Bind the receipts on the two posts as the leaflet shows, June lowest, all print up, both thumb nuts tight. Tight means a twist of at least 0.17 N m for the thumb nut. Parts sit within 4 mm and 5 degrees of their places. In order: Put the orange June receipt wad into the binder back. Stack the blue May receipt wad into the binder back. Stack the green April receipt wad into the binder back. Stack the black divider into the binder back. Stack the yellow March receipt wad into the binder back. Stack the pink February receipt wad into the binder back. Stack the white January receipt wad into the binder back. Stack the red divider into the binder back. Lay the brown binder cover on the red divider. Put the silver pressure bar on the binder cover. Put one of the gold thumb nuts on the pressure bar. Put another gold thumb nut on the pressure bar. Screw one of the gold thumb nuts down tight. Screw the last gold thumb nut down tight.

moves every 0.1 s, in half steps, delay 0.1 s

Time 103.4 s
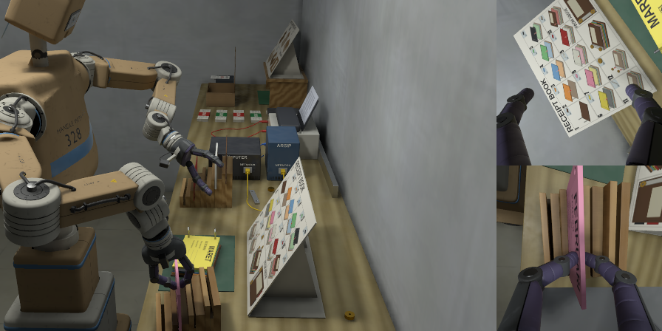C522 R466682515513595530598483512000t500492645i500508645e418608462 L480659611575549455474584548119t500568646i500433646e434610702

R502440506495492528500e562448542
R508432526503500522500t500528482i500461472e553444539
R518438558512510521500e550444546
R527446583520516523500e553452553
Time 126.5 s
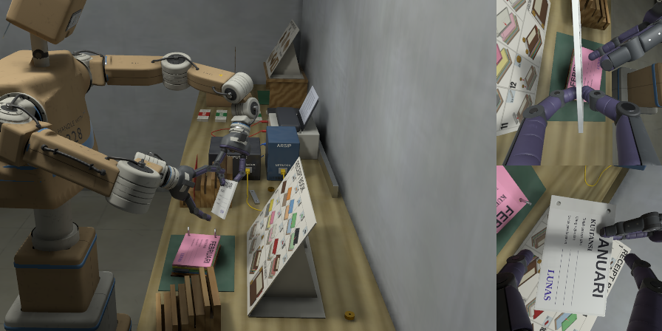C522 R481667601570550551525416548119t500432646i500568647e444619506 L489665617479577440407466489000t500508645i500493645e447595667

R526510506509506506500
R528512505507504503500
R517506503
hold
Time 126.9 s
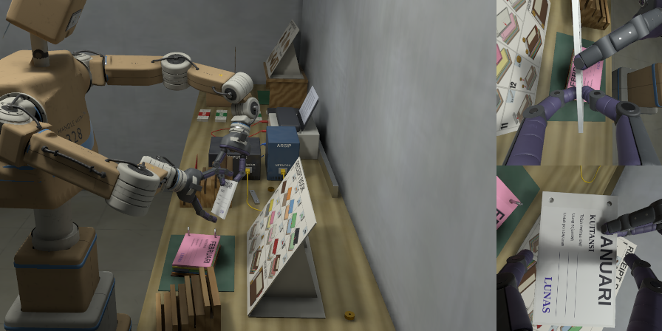C522 R486669603570550551531414541119t500432646i500568647e444621507 L489665617479577440407466489000t500508645i500493645e447595667

R496496498500500500500
Lt500470480i500538473
hold
Rt500510500i500492500
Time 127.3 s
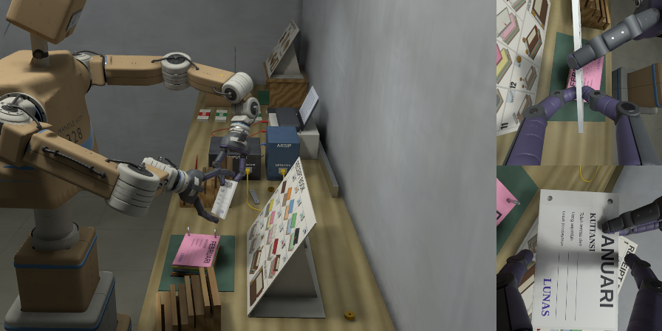C522 R487669602570550551531414541119t500432646i500568647e444621507 L489665617479577440407466489000t500508645i500493645e447595667

Rt500513500i500489500
hold
Rt500499500i500501500
Rt500500502i500495502
Rt500507502i500486502
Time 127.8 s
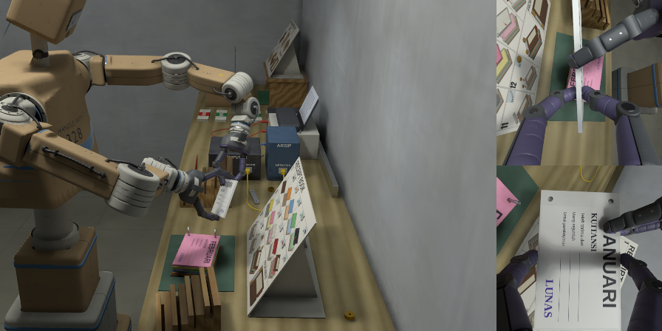C522 R487670602570550551531414541104t500439646i500560647e444621507 L489665617479577440407466489000t500508645i500493645e447595667

Rt500512502i500481502
hold
Rt500515500i500481500 Lt500481489i500525486
Lt500497499i500505499
Lt500502500i500499500
Ri500481500 Lt500503500i500496500
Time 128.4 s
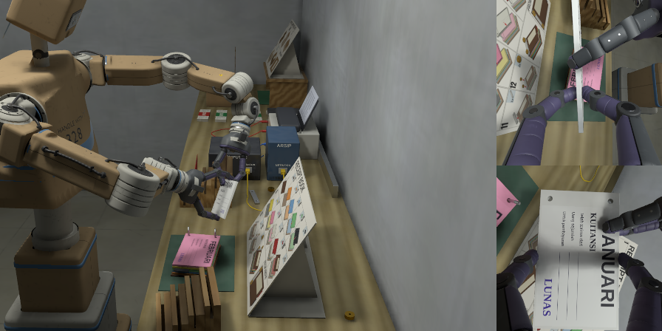C522 R487670602570550551531414541100t500440647i500556648e444621507 L489665617479577440407466489000t500509645i500493645e447595667

Lt500505499i500493500
Lt500506500i500492501
hold
hold
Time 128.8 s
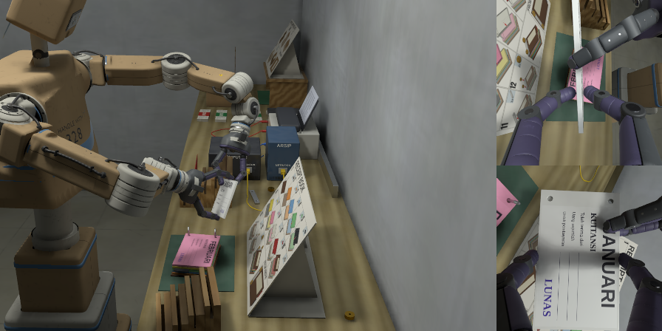C522 R487669602570550551531414541100t500441646i500557648e444621507 L489665617479577440407466489011t500515645i500487646e447595667

L493496500
L494494502
L497488507
L500474517502500499500
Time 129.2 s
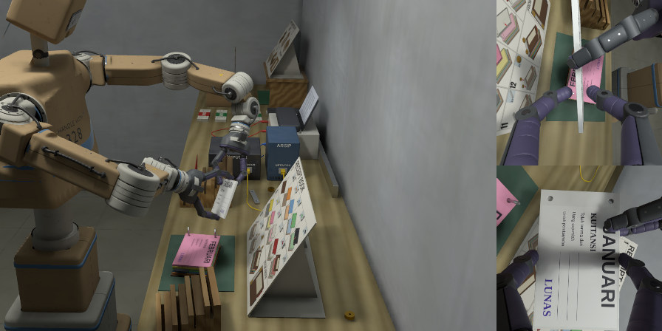C522 R487669602570550551531414541100t500441646i500557647e444621507 L489665617479577440407466489017t500517645i500483646e447595667

R497498499501502504500 L497470538504500495500
R499498498502504511500 L480480567509500489500e487478584
R501500497504508517500 L464498590513500484500
R503500493504512524500 L457506601517500479500
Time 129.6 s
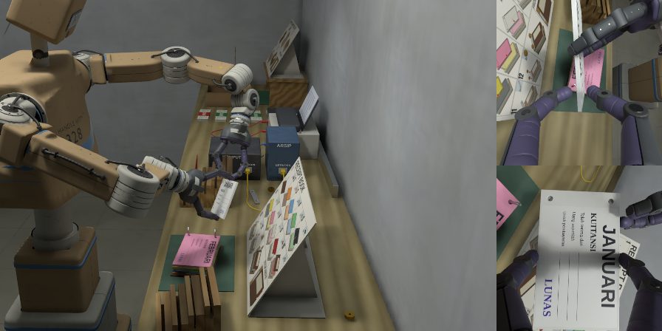C522 R487670602569552551536415539100t500441646i500557647e443623507 L488661627483581444405471487017t500517646i500483646e444591684

R505504489506514530500 L453512602519500478500
R505508487508514533500e500506514 L452514597517502479500
R507512488508514533500 L456514595518502480500
R508520490506512534500 L457514597518502480500
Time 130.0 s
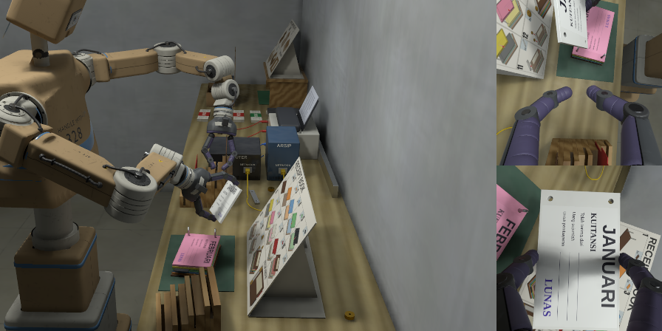C522 R488672600561564547556423531100t500441646i500557647e443625509 L480664649497589454402489485017t500517646i500483646e431593707

R508536490506510537500 L457514597517502479500e431498569
R509552492507508536500 L456516592517502479500e429496563
R509562492507506536500 L456516595520500479500e426502558
R504560495506504534500 L457516594518500480500
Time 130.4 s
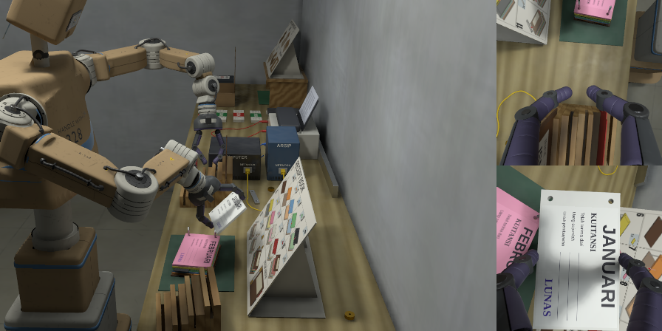C522 R490682599546576547577440522100t500441646i500557647e442627512 L472668671512593466401507486018t500517646i500483646e415593722

R497554492506506534500 L457516594518502480500
R489536491506510534500 L457514597519502478500
R479520487504514534500 L459514596519500478500
R471506486502518532500 L457516597518500480500
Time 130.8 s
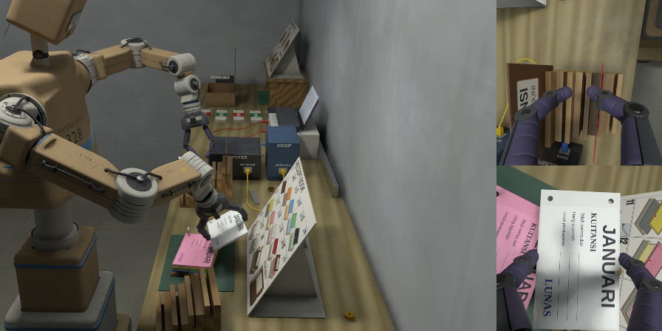C522 R489692598530582549589458516100t500441646i500557647e442629515 L465671689524594476403522488018t500517646i500483646e401595730

R467496486502520532500 L462514586517500482500
R466492485501518531500 L470510563514500485500
R466488485501518531500 L480506545509500489500
R468488485501520531500 L489502519
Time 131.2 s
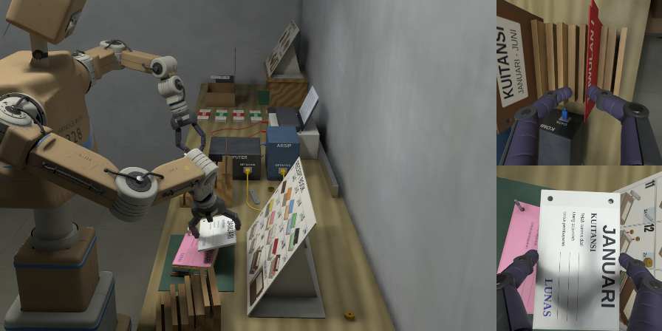C522 R482692595515587547598482501100t500441646i500557647e442629517 L458675709538592487408537491018t500517646i500483646e380598734

R471498486502518528500
R479518490501512519500
R487526495500506510500
R492516498
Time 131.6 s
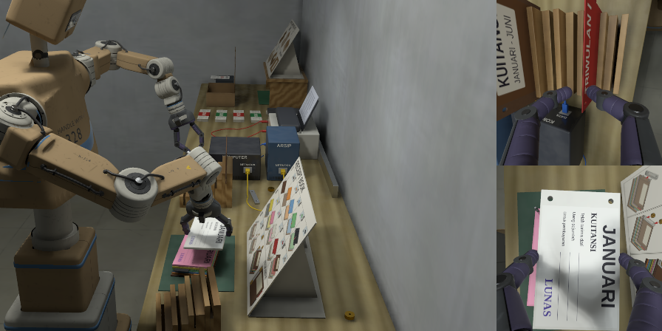C522 R477693593506588547600498491100t500441646i500557647e442630517 L457675711539591488408538492018t500517646i500483646e379598735

R496502498
hold
hold
hold
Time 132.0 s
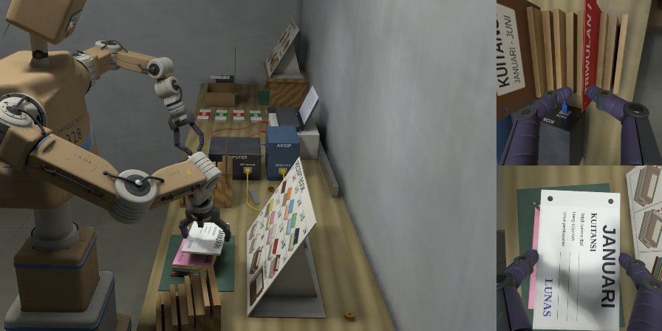C522 R476696593505588547599500490100t500441646i500557647e441631517 L457675711539591488408538492018t500517646i500483646e379598735

hold
L501496497
L502494496
hold
hold
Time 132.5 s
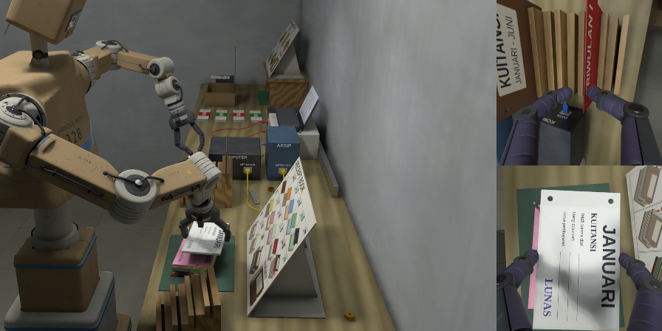C522 R476696593505588547599500490100t500441646i500557647e441631517 L457675710539591488408538492018t500517646i500483646e380598735

R494496499 L498500497
R477498501e496502493 L499518498
R461502502 L500538500503498501500
R464502500 L500544500
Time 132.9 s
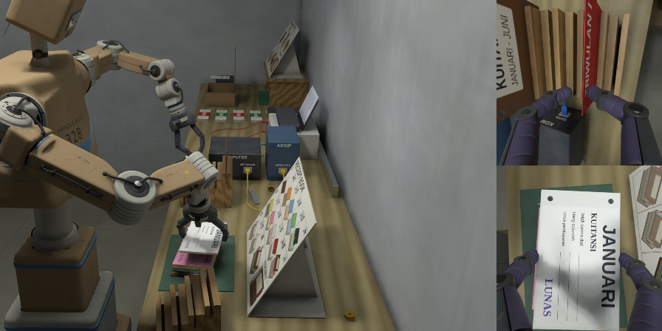C522 R473696594505588547599500490100t500441646i500557647e441631517 L458678710539591488408538492018t500517646i500483646e380598734

R477504498 L499540498
R489502498 L499524498
R494506499
R496508498
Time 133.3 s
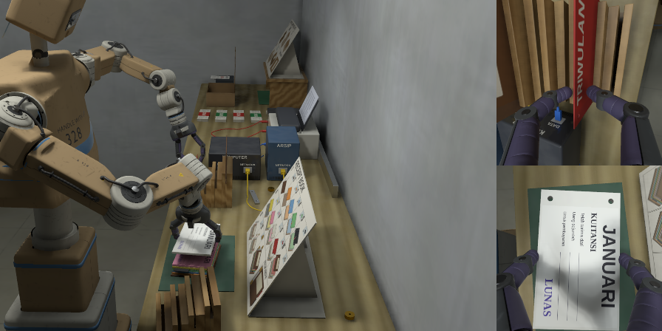C522 R470697594505588547599500490100t500441646i500557647e439633515 L458686711539592489408538491018t500517646i500483646e383599734

R498508497
R499506498
R498506501
R498506501
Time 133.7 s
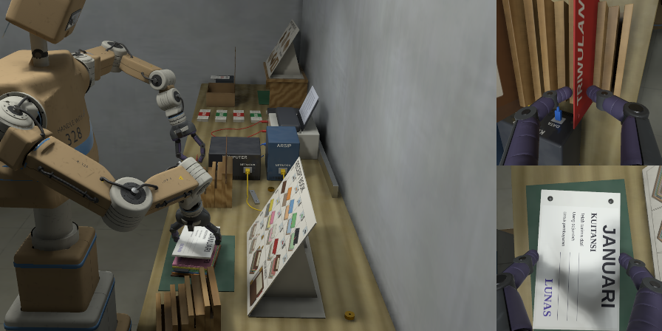C522 R470700594505588547599500490100t500441646i500557647e439635515 L458686711539592489408538491018t500517646i500483646e383599734

R498504497
hold
hold
hold
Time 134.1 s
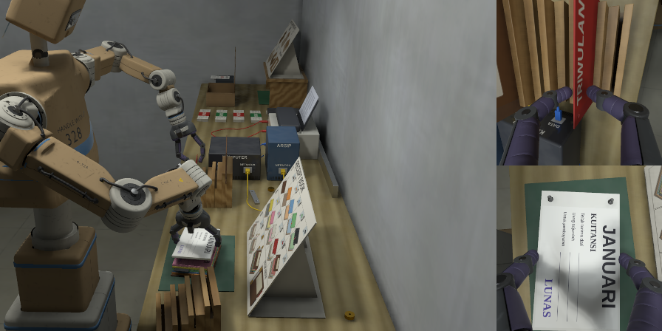C522 R470701594505588547599500490100t500441646i500557647e438635515 L458686711539592489408538491018t500517646i500483646e383599734

R499506498 Lt500496500i500504500
R499514498
R496516498 Li500504500
R496514498 Lt500496500i500505500
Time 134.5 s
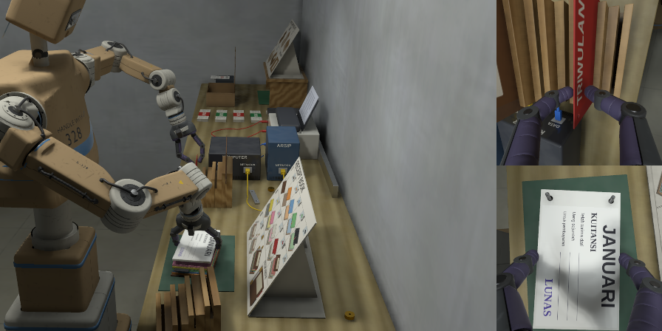C522 R470703594505588547599500490100t500441646i500557647e438636516 L458686711539592489408538491011t500514646i500486646e383599734

R498508497
Lt500496500i500504500
Lt500496500i500505500
Li500505500
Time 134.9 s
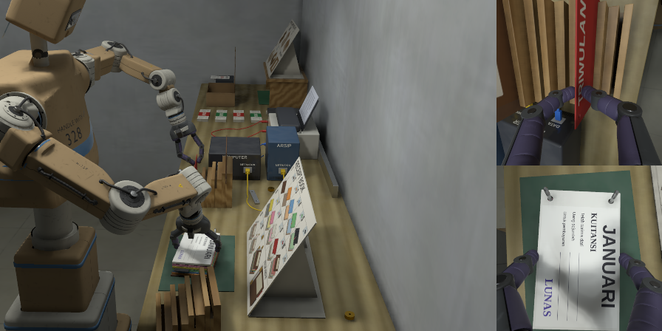C522 R470705594505588547599500490100t500441646i500557647e437637516 L458686711539592489408538491003t500510646i500490646e383599734

Rt500510501i500485501 L498494497t500496500i500505500
R497498499t500503501i500495501 L499490498498500508500t500495498i500509496
R497496499t500499500i500501500 L502486499500502517500t500483491i500525485
R499474498501498497500t500497500i500503500 L503482498499504527500t500473482i500538470
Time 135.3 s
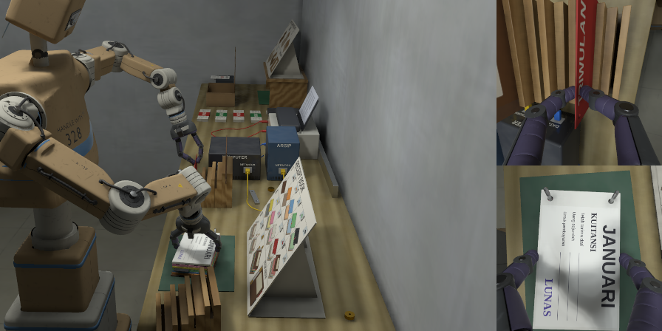C522 R469705594505588547599500490101t500440646i500558647e437637516 L458685711535593489407534491000t500508646i500493647e384599734

R501450497499498496500t500495500i500505500 L503478498499504534500t500472480i500540467
R500436500499492484500t500491500i500510500 L504472499500504539500t500472481i500540468
R501438502496486473500t500493500i500507500 L503470498500506539500t500473482e594474468
R502442503496484466500t500497499i500504499e511478488 L503448491497504531500i500540469e579462466
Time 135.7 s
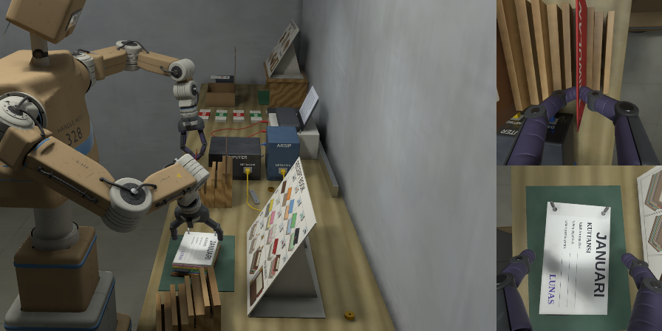C522 R470695594510588546599491494116t500433646i500566647e439634514 L458681711512598487401511494000t500506644i500494645e397597731

R502448503496484466500 L505428482497502521500e556452472
R503450505495484465500t500501500 L512432451495500511500e546450471
R504454502495484465500 L523442419493496504500
R507452503495482465500 L529448403491494501500
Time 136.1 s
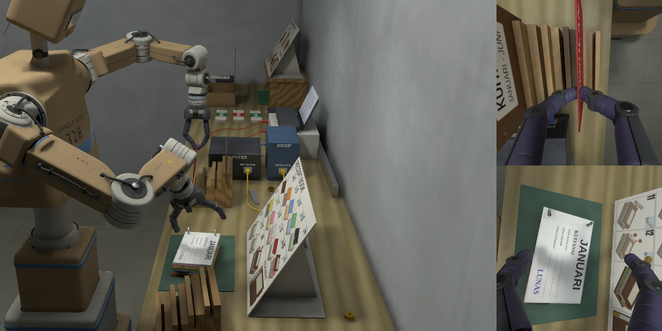C522 R472685595527585545594467506119t500432646i500567647e440630511 L460669704499599484400498495000t500506644i500495645e409588725

R507456503495482465500 L529454401488494501500
R506460506495484465500 L531462399486494500500
R506462506494484466500 L534468397483492500500
R506464506493484464500 L539478397478490500500
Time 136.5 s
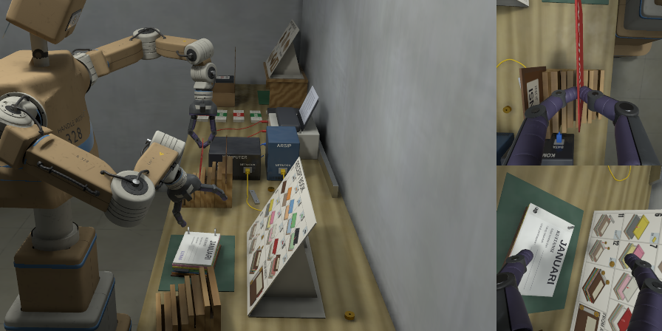C522 R474676596543578547581444519119t500432646i500567647e441628510 L467660683500597475400497491000t500506644i500495645e417584720

R505466504493484464500 L541490400474486501500e538506470
R508470504493484464500 L545504402472482502500
R508476504491484465500 L547514405471482503500
R509480506491484465500 L545520402471486507500
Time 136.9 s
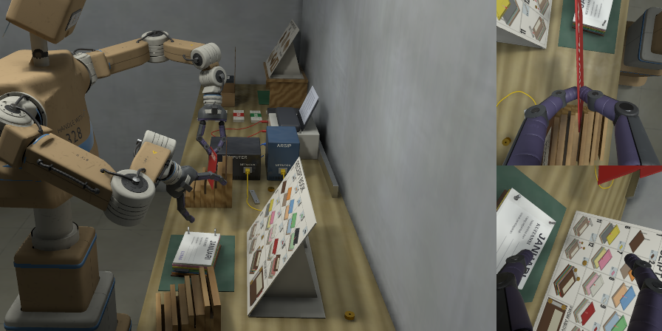C522 R476669598556568548561427532119t500432646i500567647e442627509 L477659661501591459402492481000t500506644i500495645e425585713

R510482508491484465500 L539518401475492510500
R512488507490484463500e502486482 L534514393480498513500
R511492505489486466500e507476486 L528510392484504516500
R507494503491490472500e510474490 L524508389488508518500
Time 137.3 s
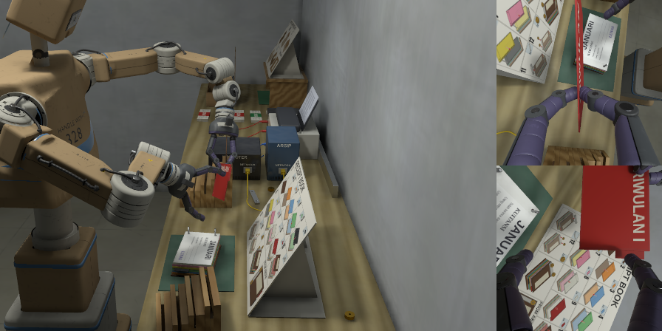C522 R480667600566557550537418544119t500432646i500567646e441626506 L485663639494583445404480479000t500506644i500495645e436592701

R504494502494492480500 L520506394490510517500
R501496502 L512504414493508514500
R500496500501498494500 L508500437497506509500
L502498467498504504500
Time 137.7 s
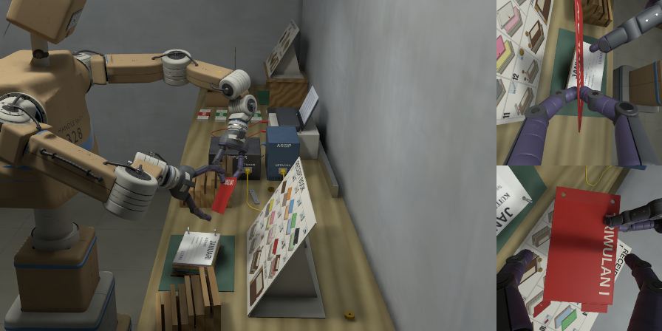C522 R481666600570551550525417549119t500432646i500567646e443622505 L489665619480578440407466487000t500506644i500495645e446594675

hold
L496498501
hold
hold
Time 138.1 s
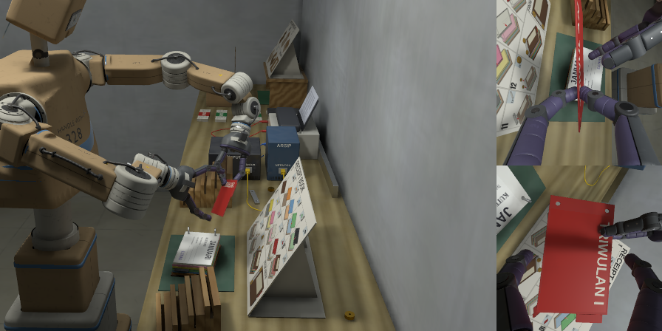C522 R481666600570550551524416549119t500432646i500567646e443622505 L489665617478577440407465489000t500506644i500495645e447595667

hold
hold
L493496500
L489498502
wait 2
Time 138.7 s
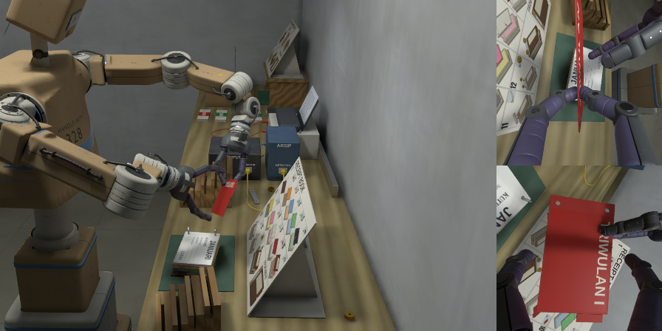C522 R481666600570550551524416549119t500432646i500567646e443622505 L489665617479577440407465489000t500506644i500495645e447595668

hold
R505500504502506506500 L494496499
R514504507503510512500
R524510508503510512500
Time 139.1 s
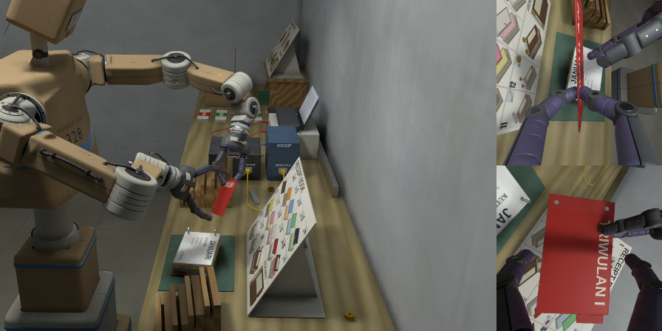C522 R482667601570551550528416547119t500432646i500567646e443622505 L489665617479577440407465489000t500506644i500495645e447595668

R529510507502506511500
R519506504502504506500
hold
hold
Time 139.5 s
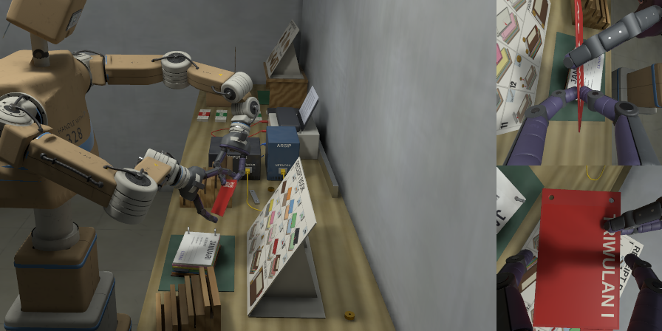C522 R487669602569555547535418544119t500432646i500567646e442626508 L489665617478577440407465489000t500506644i500495645e447595668

hold
Rt500512500i500488500
R499498498501500497500
Ri500489500
R497496499t500499500i500499500
